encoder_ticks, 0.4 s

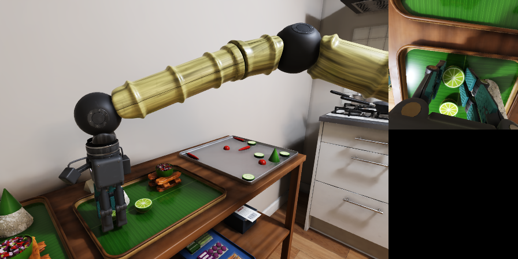R joints 113 6 56 70 -57 -72 -12, 866 99 884, 0 -1 -100, 90 -44 0, 40. Torso joints 519. Camera 490 369 1195, 49 -83 -26, -86 -50 0
3331,2113,2690,2848,1401,1232,1916,40,519

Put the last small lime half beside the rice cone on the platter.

3329,2114,2689,2850,1399,1237,1917,38,519
